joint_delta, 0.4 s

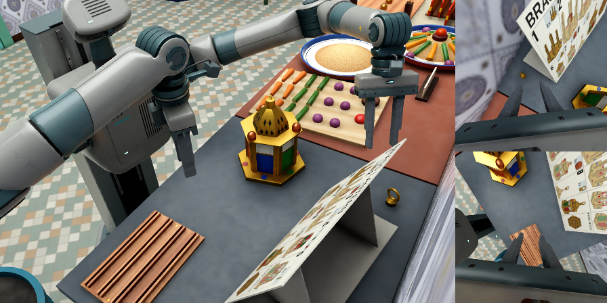R joints 124 29 -83 108 -54 102 23, 454 -98 240, 0 0 -100, 88 -47 0, 42. L joints 112 45 -92 80 -74 86 -11, 715 290 161, 23 -24 -94, -74 -67 -1, 46. Torso joints 487. Base. Camera 939 -449 794, -53 52 -67, 75 66 -8

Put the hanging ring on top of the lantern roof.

L432462488436461429506500 B500500500
